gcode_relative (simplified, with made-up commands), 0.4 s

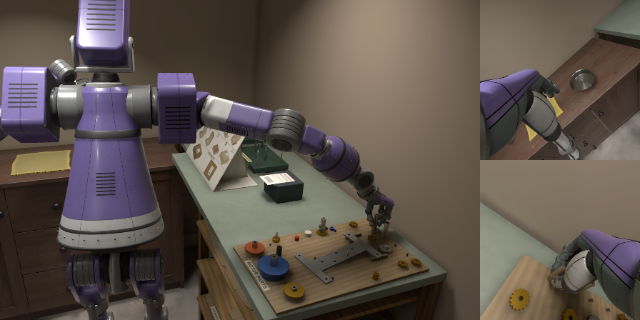R -61 -826 41, 0 -4 -100, 18 -98 4, 8, tips 16 36 124, 24 60 125, 6 58 125, -10 40 62. L 496 175 245, 0 0 -100, -100 0 0, 96, tips 15 12 123, 21 -106 124, 4 -106 125, -13 -107 122. Base. Camera -1076 -156 725, 90 -18 -39, -18 -98 4

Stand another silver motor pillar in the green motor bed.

T1 G91 G1 X1.7 Y1.2 Z6.3 A0.0 B0.0 C0.3 S0.0
T1 M100 (ring) 0.0 0.5 -3.0
